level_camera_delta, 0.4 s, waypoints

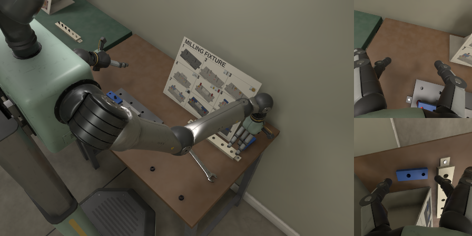R 311 1107 706, -2 100 -1, -77 -2 -64, 95, tips 0 -57 145, 23 103 129, 0 56 147, -23 103 129. L -287 984 1056, 43 64 64, 83 -1 -55, 97, tips 0 58 145, 23 -99 133, 0 -56 147, -23 -102 129. Base. Camera 1158, 0 81 59, 100 0 0

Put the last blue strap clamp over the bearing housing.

R503531505500498500501t500500500i500500500m500500500 L500500500t500500500i500496496m500500500r500501500 B500500500
